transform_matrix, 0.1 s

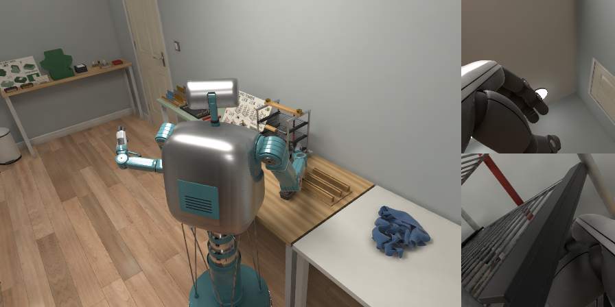R 678 -143 865, 43 88 -21, 90 -44 1, 44, tips 14 13 124, 20 74 125, 4 71 125. L 298 724 1035, 81 56 -18, -12 -14 -98, 28, tips 15 -25 124, 21 -68 125, 4 -68 125. Base. Camera -979 -551 1871, 77 36 -52, 38 -92 -8
right matrix: 0.087 0.897 0.434 0.678 0.187 -0.442 0.877 -0.143 0.979 0.005 -0.206 0.865; gripper: 0.044; thumb: 0.014 0.013 0.124; index: 0.020 0.074 0.125; middle: 0.004 0.071 0.125
left matrix: 0.577 -0.115 0.808 0.298 -0.815 -0.142 0.562 0.724 0.050 -0.983 -0.176 1.035; gripper: 0.028; thumb: 0.015 -0.025 0.124; index: 0.021 -0.068 0.125; middle: 0.004 -0.068 0.125
base: 0.000 0.000 0.000

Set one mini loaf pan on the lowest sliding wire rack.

right matrix: 0.085 0.897 0.434 0.677 0.185 -0.442 0.878 -0.145 0.979 0.006 -0.204 0.864; gripper: 0.029; thumb: 0.016 0.045 0.117; index: 0.020 0.053 0.119; middle: 0.004 0.061 0.122
